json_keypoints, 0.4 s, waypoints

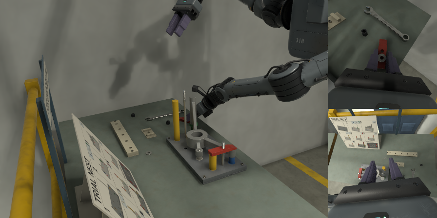R 510 -243 447, 65 17 -74, 25 -97 0, 38. L 395 -369 30, 38 -64 -67, -86 -51 -1, 25. Camera 919 677 587, -32 -86 -40, -92 38 -6
{"right": {"points": [432.7, -263.3, 536.2, 503.1, -214.9, 447.1, 517.7, -270.7, 447.0]}, "left": {"points": [349.4, -292.5, 109.8, 375.9, -380.6, 29.4, 415.0, -357.4, 29.8]}}

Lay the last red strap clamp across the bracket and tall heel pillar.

{"right": {"points": [436.0, -267.8, 527.6, 505.2, -215.8, 437.5, 520.5, -283.8, 437.0]}, "left": {"points": [348.7, -291.3, 120.8, 386.1, -373.0, 40.7, 403.3, -362.8, 40.8]}}
